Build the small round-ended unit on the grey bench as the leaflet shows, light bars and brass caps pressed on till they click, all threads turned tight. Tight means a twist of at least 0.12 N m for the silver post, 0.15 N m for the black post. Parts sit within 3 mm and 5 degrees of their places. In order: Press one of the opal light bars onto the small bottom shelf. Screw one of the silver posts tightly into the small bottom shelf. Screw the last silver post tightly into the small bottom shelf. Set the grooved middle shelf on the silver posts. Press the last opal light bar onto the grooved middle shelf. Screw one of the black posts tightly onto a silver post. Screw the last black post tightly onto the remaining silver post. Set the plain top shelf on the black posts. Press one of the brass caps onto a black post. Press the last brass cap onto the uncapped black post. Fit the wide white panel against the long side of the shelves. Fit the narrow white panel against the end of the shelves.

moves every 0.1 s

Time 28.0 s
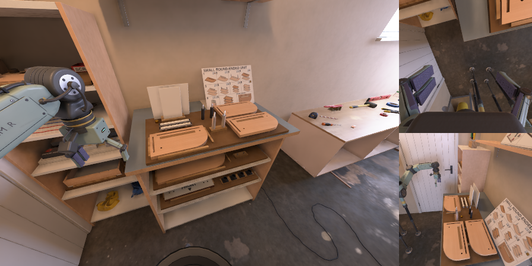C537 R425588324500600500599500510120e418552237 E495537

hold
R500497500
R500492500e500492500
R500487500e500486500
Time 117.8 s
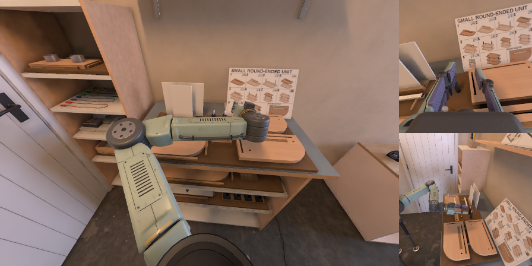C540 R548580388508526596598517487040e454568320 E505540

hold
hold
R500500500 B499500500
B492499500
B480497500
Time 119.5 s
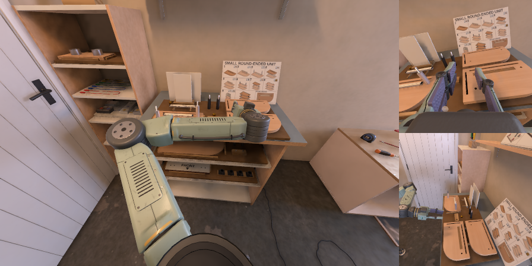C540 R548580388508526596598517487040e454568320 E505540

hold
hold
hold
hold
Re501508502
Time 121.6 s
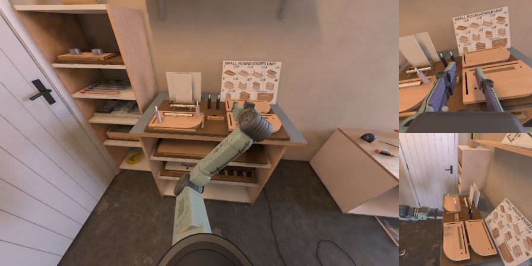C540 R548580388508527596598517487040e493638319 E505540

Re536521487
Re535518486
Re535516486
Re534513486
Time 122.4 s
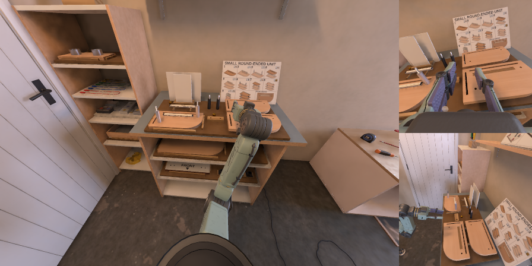C540 R548580388508526596598517487040e522649308 E505540

hold
R500500500
hold
hold
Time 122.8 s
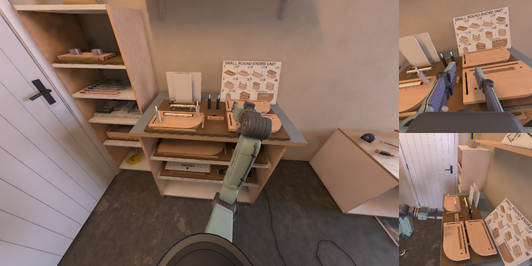C540 R548580388508526596598517487040e526649306 E505540

R507506488499497487492
R514513475498493473500
R521519463497490461500
R525522458497487454500
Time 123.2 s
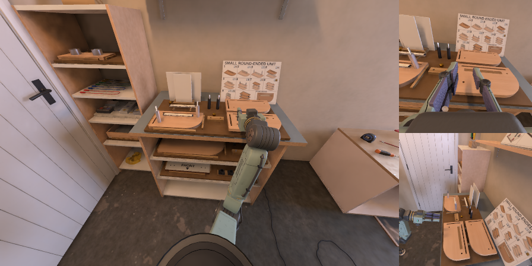C540 R554585379509525596598482496032e530655298 E505540

R526524460496486450500
R526525467496487450500
R526527484496487450500
R526529502496487450500
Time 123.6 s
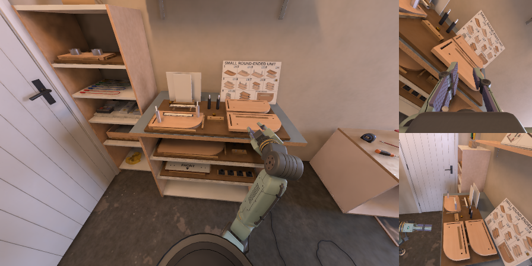C540 R565595366508524597560421515032e533663281 E505540

R526532517496488452500
R522531524498491459500
R515527525500494473500
R506520521503498488500
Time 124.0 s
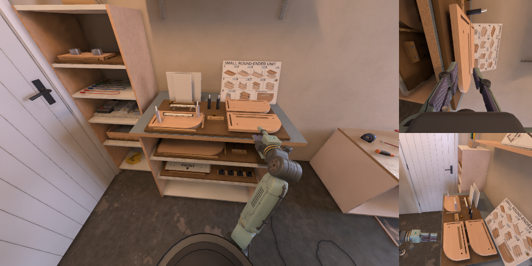C540 R574608375507522597504403522032e531666275 E505540

R502514515
R501510510502500499500
R500504505502500500500
hold
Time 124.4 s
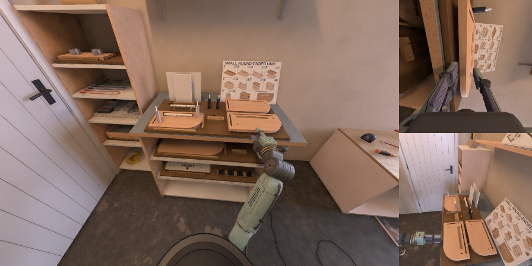C540 R575613379508519598501402519032e529668273 E505540

hold
hold
R501501503
R501502506
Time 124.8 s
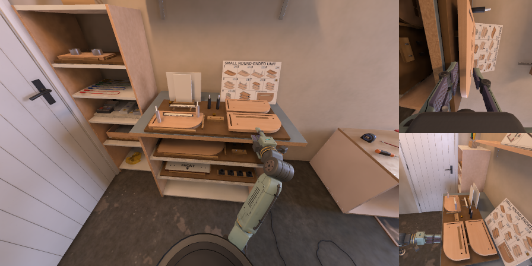C540 R575613380508518598501402518032e529668273 E505540

R501503509
R501503510
R501502511
R501501512
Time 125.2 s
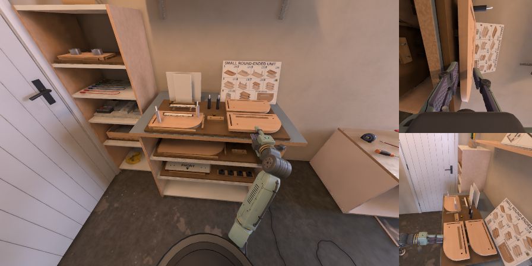C540 R575614384508518598501402518032e529667275 E505540

R501501512
R501500511
R500500508
R500500504
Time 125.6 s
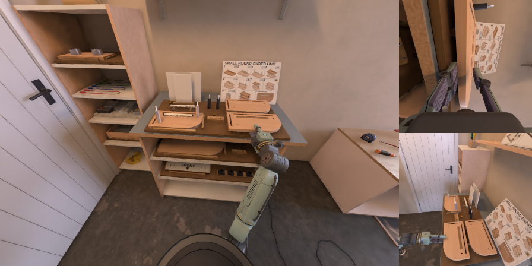C540 R575614388508518598501402518032e530666277 E505540

hold
R500500501500500500468
hold
hold
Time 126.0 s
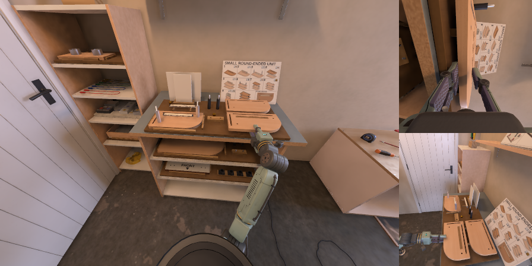C540 R575614389508518598502402518025e530666277 E505540

hold
hold
hold
hold
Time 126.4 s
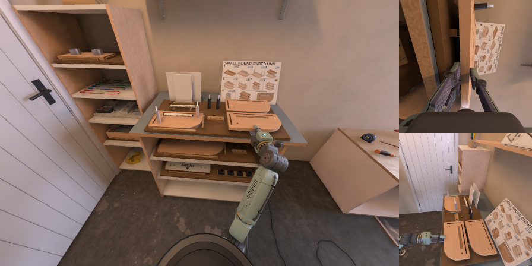C540 R575614389508518598502402518019e530666277 E505540

hold
R501500499499500500500
hold
hold
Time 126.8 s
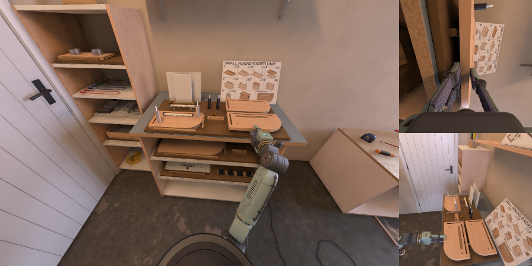C540 R575614389508517598501401517019e530666277 E505540

hold
R500495500501500500500
R500489500503500500500
R498482500506501499500
R494477501507501499500
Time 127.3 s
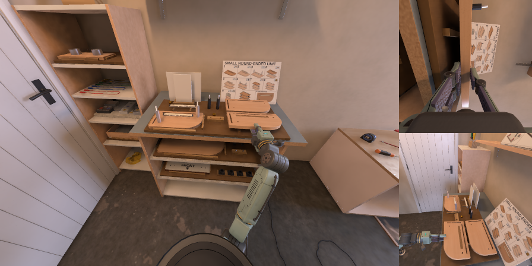C540 R575610389508513599501401513018e530666277 E505540

R484470502508500499500
R472465503509499499500
R463463504509500499500
R459465505508500499500
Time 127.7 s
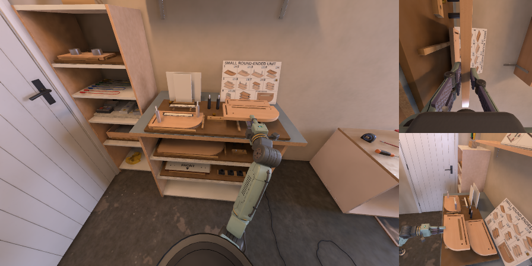C540 R567599390509505599501400505018e529665280 E505540

R452468505507499499500
R447473504
R442479503
R439485503503499499500
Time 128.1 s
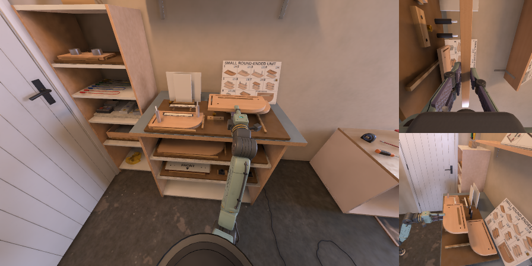C540 R542586392510500600500400500018e524664286 E505540

R439492504
R439496505
R438498505
R439499506503497500500
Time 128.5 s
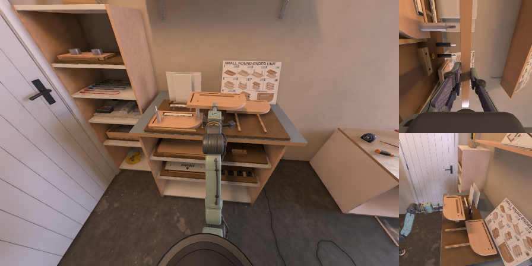C540 R516584394510499599500400499018e515664289 E505540

R438499506
R438500506
R438500505502499499500
R439500505
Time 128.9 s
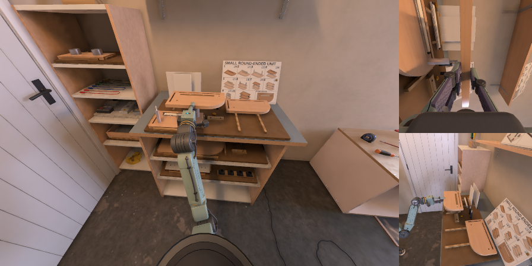C540 R490585396509498600500400498018e506663292 E505540

R445500505
R450501504
R461502503
R473504502
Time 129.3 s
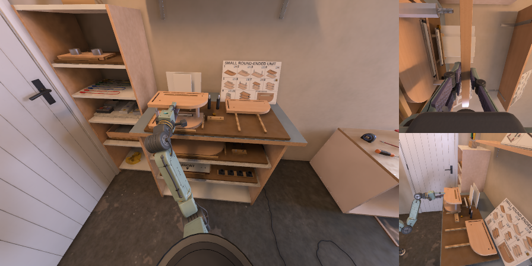C540 R468586398508498600500400498018e498660296 E505540

R484503502
R490501501
R495500500
hold
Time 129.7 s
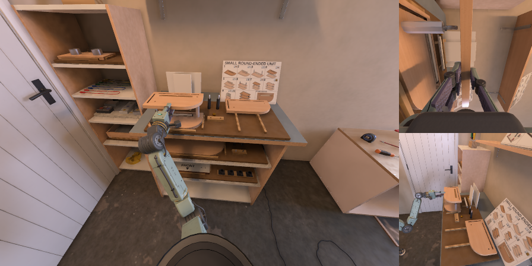C540 R463587398508497600500400497018e496660296 E505540

hold
hold
hold
R500498499502501500500
hold
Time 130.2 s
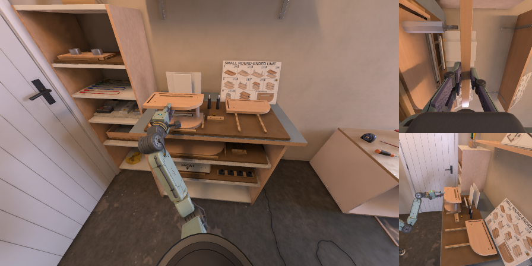C540 R463588398508498600500400498018e496660296 E505540

R500498498503500500500
R500500497
R500502497503501499500
R500503498
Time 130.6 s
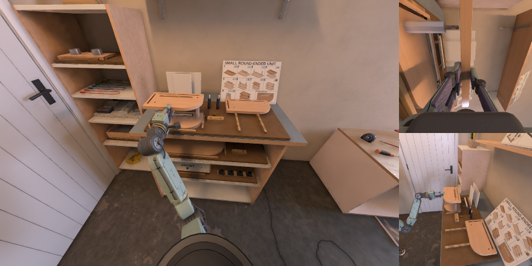C540 R463588397509496600500400496018e496661295 E505540

R500504499
R501504500
R501504500
R500504500
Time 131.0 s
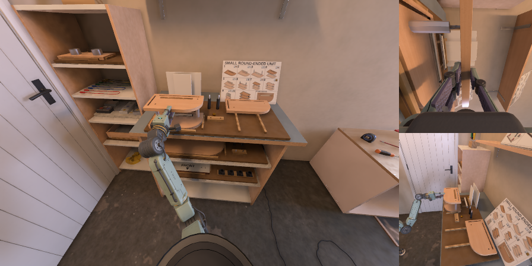C540 R463591397509496600499400496018e497662292 E505540

R500504500
R500504500
R500504500
R500504500
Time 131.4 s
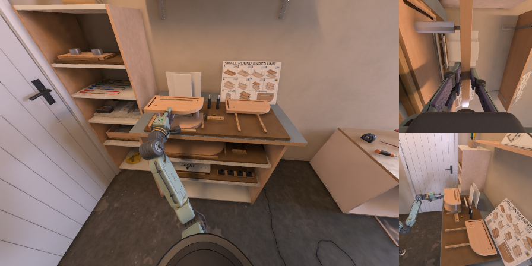C540 R463593397509496600500400496018e497663291 E505540

R500504500
R500504500
R501504500
R501503500
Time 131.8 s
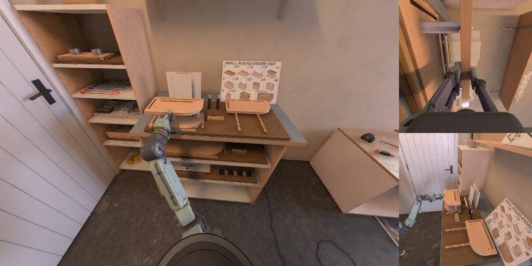C540 R463596397509496600500400496018e497664289 E505540

R500502500
hold
hold
hold
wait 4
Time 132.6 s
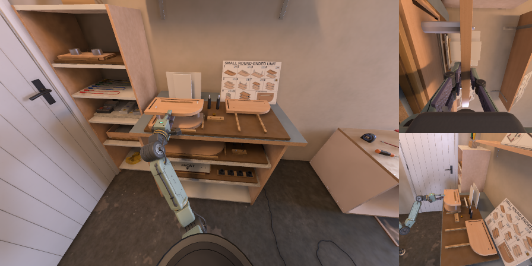C540 R463596397509496600500400496018e497665288 E505540

R500499500500500500518
hold
hold
hold
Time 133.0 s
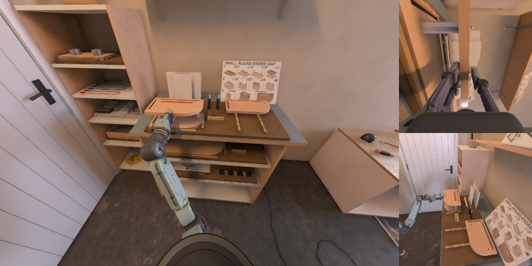C540 R463596397509496600500400496029e497664289 E505540

hold
hold
hold
hold
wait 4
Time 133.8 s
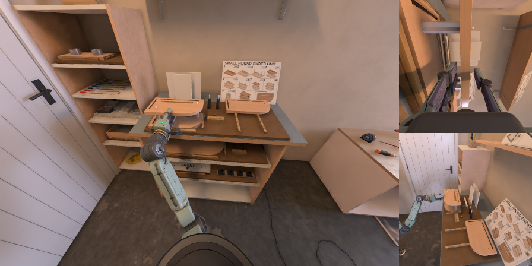C540 R463596398509496600500400496036e497665289 E505540

Re505499502
Re513497506
Re519495510
Re522494512
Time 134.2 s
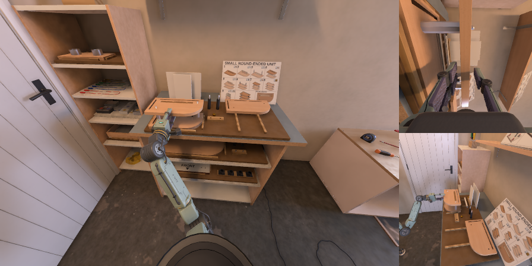C540 R463596397509496600500400496036e502664291 E505540

Re524492514
Re525491514
Re526488516
Re527486516
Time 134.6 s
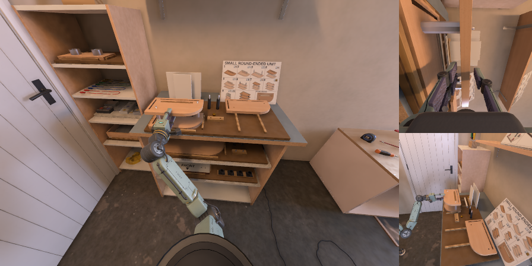C540 R463596397509496599500400496036e512660297 E505540

Re530482518
Re530479519
Re531476520
Re531472521
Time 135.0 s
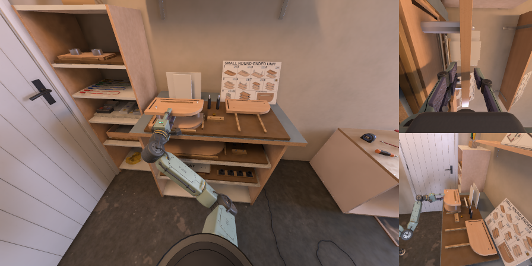C540 R463596397509495599500400495036e525651305 E505540

Re530468521
Re529465520
Re527461520
Re524459519
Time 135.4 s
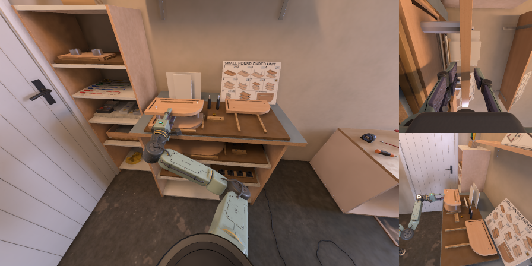C540 R463596397509495599500400495036e537637314 E505540

Re521457518
Re519454518
Re515453516
Re512452514
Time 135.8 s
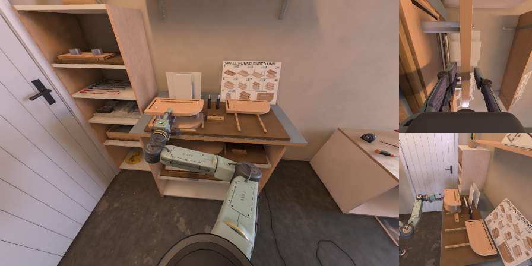C540 R463596397509495599500400495036e545617321 E505540

R499500500e510452512
Re506450511
Re502448510
Re499448508
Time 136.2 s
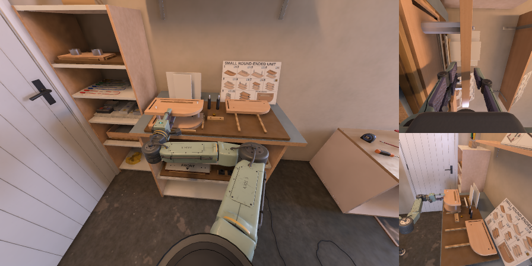C540 R463597398509495599500400495036e547596326 E505540

hold
Re493452504
R500501500e493456503
Re496477501
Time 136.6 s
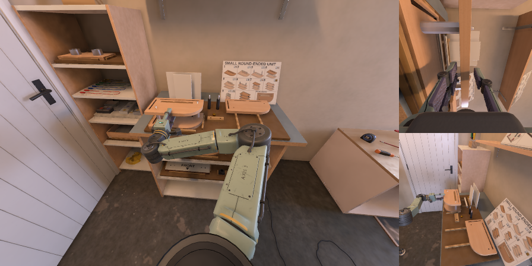C540 R463596398509495599500400495036e545577328 E505540

hold
hold
hold
R499499493
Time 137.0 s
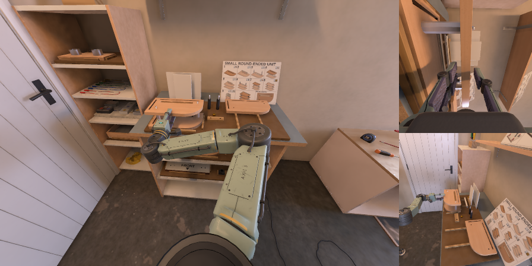C540 R463597397509496600500400496036e545577328 E505540

R499500485
R499499478498500500500
R499496475496500501500
R501490481489500501500e505493496
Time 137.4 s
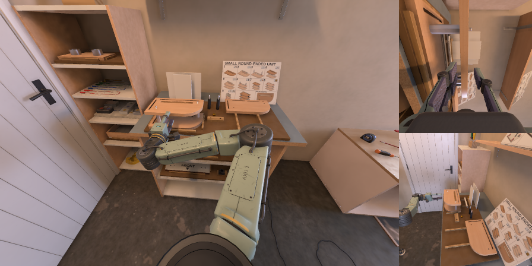C540 R463596388508501600500400501036e546577327 E505540

R503485488481500502500e509487493
R504481492477500502500
R504481495476500502500
R503481497476500502500
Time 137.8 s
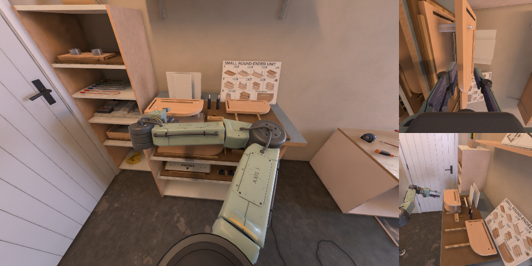C540 R464587385508534594503406534036e550572324 E505540

R504482496476500502500
R504481496476500502500
R503482496477499502500e495479498
R502485496481499502500e497473495
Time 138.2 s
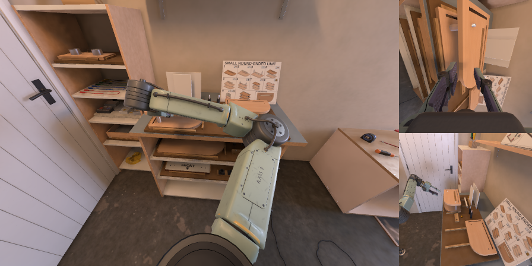C540 R466580383507561579505421561036e548567324 E505540

R502489496487500502500e498480496
R501495498493500501500
hold
hold
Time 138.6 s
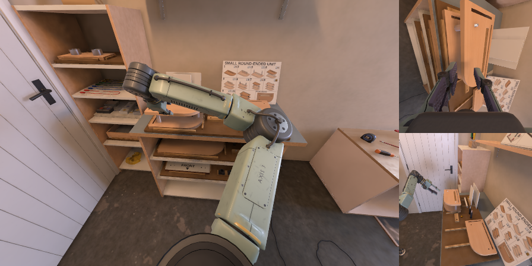C540 R466577382505571570506429571036e548562323 E505540

hold
B501500500
B507500500
B518501500
B532501500
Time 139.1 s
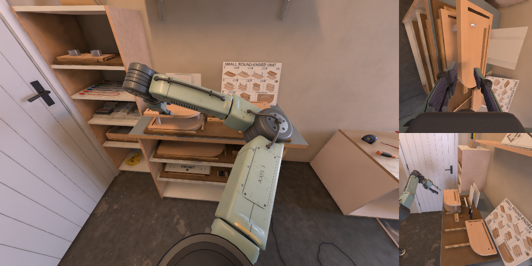C540 R466577383505570571506429570036e548562322 E505540

B544502499
B553502499
B559502499
B563502500
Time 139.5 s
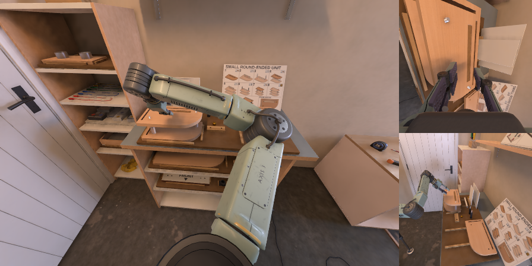C540 R466578382505571571506429570036e548562320 E505540

B564502500
B561502499
B557502499
B550502499
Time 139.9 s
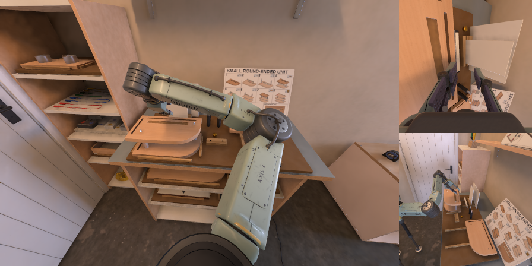C540 R466578382505571570506429571036e548562323 E505540

B540502500
B527501500
B515501500
hold
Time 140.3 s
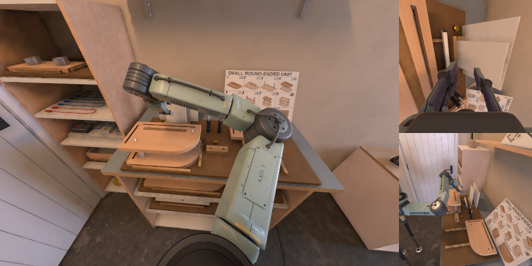C540 R466578382505571570506429571036e548562323 E505540

hold
hold
hold
hold
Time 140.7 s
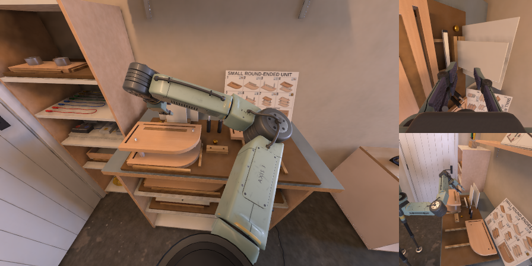C540 R466578382505571571506429570036e548562323 E505540

hold
hold
R500502504494500501489
R501504508486500501500e492492502
R501506511480500501500e489487502
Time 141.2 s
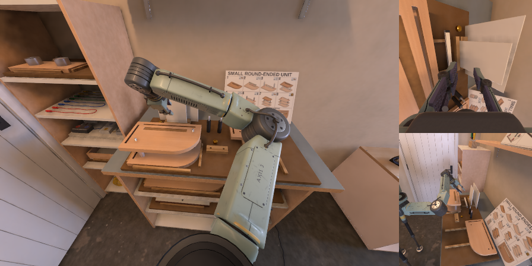C540 R466578384505575566506434575035e546561324 E505540

R502506512477500502500e483491506
R502507514474500502500e476498511
R501508514474500502500e472495511
R501511514474500502500e469492510
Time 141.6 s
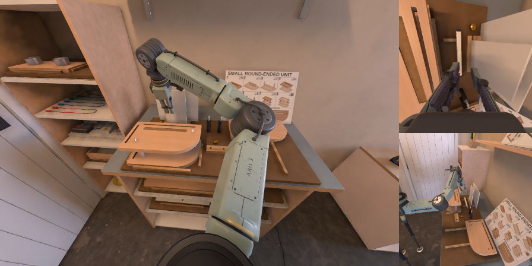C540 R467581390503595531507469595025e536558327 E505540

R502514514476500502500e469498510
R502524513481500502500e475502509
R501533511487500501500e484507507
R501536507493500501500e496513505
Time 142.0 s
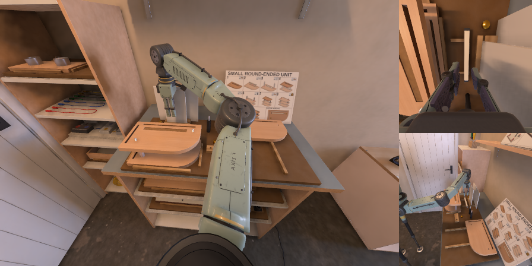C540 R468591395500600502507498600025e526558331 E505540

R501535505
R501529503
R501520502
R500510501
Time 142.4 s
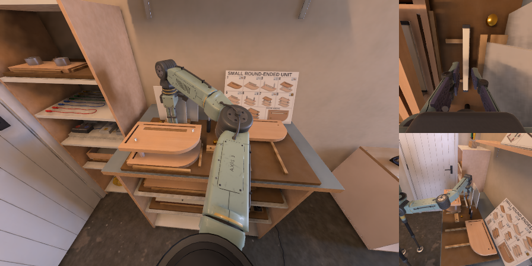C540 R468603396500600499507501600025e527565332 E505540

hold
R500500500
hold
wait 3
R500500499
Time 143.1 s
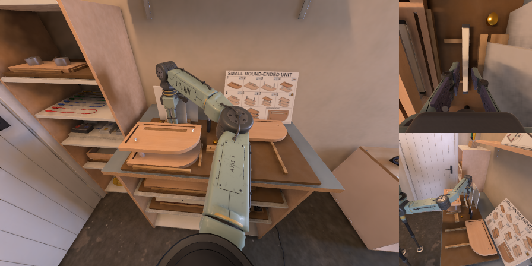C540 R468605397500600500508500600025e528565332 E505540

hold
hold
hold
R499505500
R499510500
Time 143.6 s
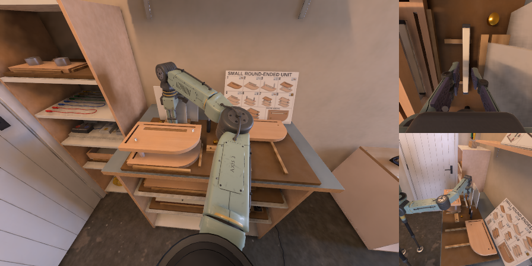C540 R468606396500600500507500600025e528566332 E505540

R500515501500500499500
R500517501
R500515500
R500513500e504504499
